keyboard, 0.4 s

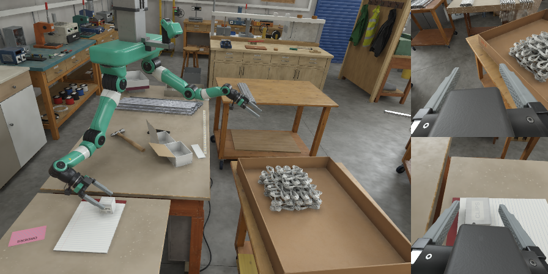R -394 888 938, 79 60 -8, -10 0 -100, 80. L 368 675 1520, 84 47 -28, -32 0 -95, 80. Base. Camera 955, 3 49 87, 100 -7 0

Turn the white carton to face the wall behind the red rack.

R> a17 r64 s14 k2 e2 l5
